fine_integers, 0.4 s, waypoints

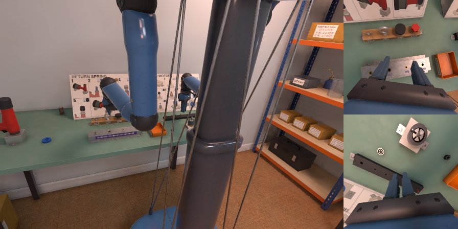R 514 -177 86, -1 0 -100, -67 74 0, 13. L 439 280 141, 48 -13 -87, -26 -96 0, 58. Base. Camera -538 319 603, 84 -33 -43, -33 -94 8
51413,-17717,8635,11226,-29275,-42,1331,43949,28024,14084,29422,-3957,7888,5826,0,0,0

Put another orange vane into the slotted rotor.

55759,-17706,6730,2833,-31232,-12,1331,43964,28017,14074,29419,-3958,7884,5826,6,-1,-1
